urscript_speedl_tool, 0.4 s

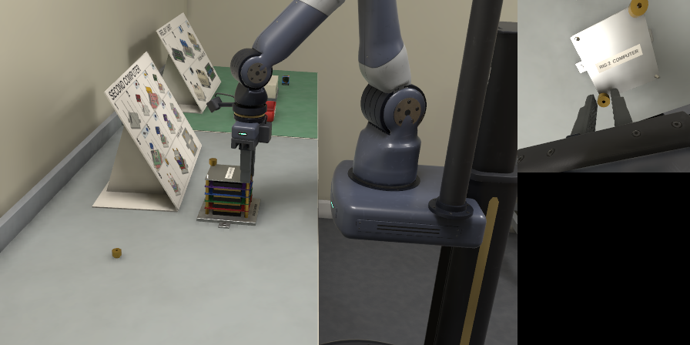R -3 495 1191, 0 100 0, 21 0 98, 23. Base. Camera 605, 2 38 92, 100 -4 0

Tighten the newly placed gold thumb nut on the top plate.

speedl(in_tool([-0.001, 0.001, 0.001, 0.00, 0.00, 1.36]), a=5)
rq_move(236)
set_base([0.000, 0.000, 0.000])
